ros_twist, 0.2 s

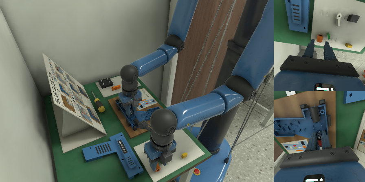R 470 -34 819, 0 0 -100, 99 11 0, 19. L 473 261 837, 0 0 -100, -99 -10 0, 34. Base. Camera 661 542 1432, -28 -73 -62, -93 37 -1

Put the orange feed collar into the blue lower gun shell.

right_twist: {linear: {x: 0.001, y: -0.006, z: 0.087}, angular: {x: 0.01, y: 0.00, z: 0.04}}
right_gripper: {position: 0.019}
left_twist: {linear: {x: 0.003, y: -0.008, z: -0.062}, angular: {x: 0.00, y: 0.00, z: 0.00}}
left_gripper: {position: 0.034}
cmd_vel: {linear: {x: 0.000, y: 0.000}, angular: {z: 0.00}}
